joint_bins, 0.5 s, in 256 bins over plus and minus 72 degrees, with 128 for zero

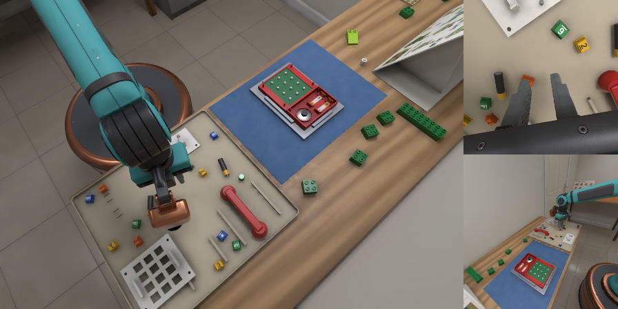R joints 21 0 109 1 71 13, 602 -200 75, 0 1 -100, 56 83 1, 26. Camera 846 -274 646, -27 33 -91, 81 59 -3

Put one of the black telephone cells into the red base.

136 129 130 128 124 135 61
